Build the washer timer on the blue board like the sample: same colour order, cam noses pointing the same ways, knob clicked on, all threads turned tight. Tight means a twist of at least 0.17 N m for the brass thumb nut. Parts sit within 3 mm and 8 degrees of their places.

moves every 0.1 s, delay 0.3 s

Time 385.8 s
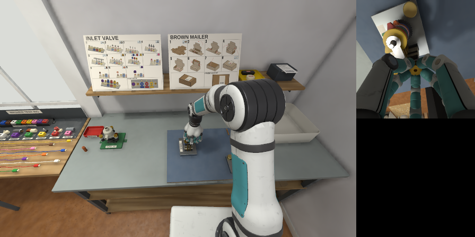C545 R520682382500600500538500407016t500484646i515495646m510513646r491513647l484496646e535551308

R501496499m500501500
R501495499501494500500t500499500i501500500m500501500r500500499l499500500
R501494499501475500500m501501499r500500499l499500499
R501495498500457500500t500496499i503499499m502503499r498502499l497499499
R501498499500449500500t500497500i504498500m502502500r497503500
R501499499500448500500t500497500r497503500l497498500
R501499499500448500500m501501501
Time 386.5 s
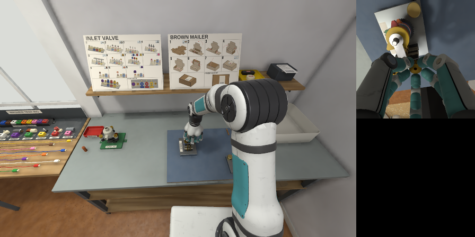C545 R520680382500600500552500414020t500482647i517495647m511515646r490514647l482496647e535550306

R501499499500449500500
R501499499500449500500l500499501
R501499499500448500500
R501499499500448500500
R501499499499448500500
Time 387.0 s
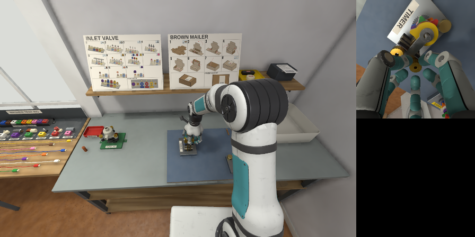C545 R520680382500600500600500502028t500478646i521493647m513517646r487518646l479494646e535550306

R501499499499449500500
R501499499500449501500
R501499499500448501500
R501499499500448500500
R501499499500448500500
